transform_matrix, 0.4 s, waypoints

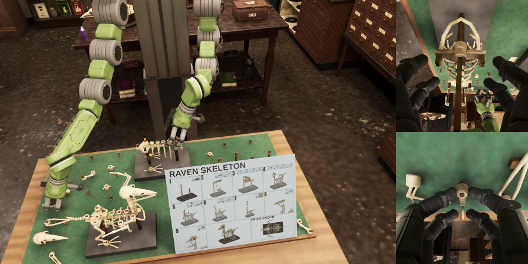R 618 -488 44, -1 -43 -90, 100 -1 0, 13, tips 18 -14 148, 18 15 147, -18 14 147, -18 -13 147. L 478 -18 181, 0 -46 -89, 100 1 -1, 90, tips 18 50 147, 18 -56 147, -18 -42 147, -18 43 147. Base. Camera 1310 14 979, -73 7 -69, 13 99 -4
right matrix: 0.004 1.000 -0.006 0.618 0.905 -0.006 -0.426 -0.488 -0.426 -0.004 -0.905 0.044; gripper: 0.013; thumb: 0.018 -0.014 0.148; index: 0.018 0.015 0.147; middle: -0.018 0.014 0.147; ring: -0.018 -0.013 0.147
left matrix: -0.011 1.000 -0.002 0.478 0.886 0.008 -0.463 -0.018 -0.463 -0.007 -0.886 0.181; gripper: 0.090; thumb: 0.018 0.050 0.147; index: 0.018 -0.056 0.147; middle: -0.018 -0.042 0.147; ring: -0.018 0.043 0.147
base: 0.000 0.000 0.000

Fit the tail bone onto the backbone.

right matrix: 0.004 1.000 -0.005 0.619 0.905 -0.006 -0.426 -0.488 -0.426 -0.003 -0.905 0.044; gripper: 0.012; thumb: 0.018 -0.013 0.146; middle: -0.018 0.006 0.147; ring: -0.018 -0.006 0.147
left matrix: -0.002 1.000 0.002 0.478 0.882 0.002 -0.471 -0.018 -0.471 0.001 -0.882 0.182; gripper: 0.077; thumb: 0.018 0.044 0.147; index: 0.018 -0.048 0.147; middle: -0.018 -0.044 0.147; ring: -0.018 0.045 0.147
base: 0.000 0.000 0.001
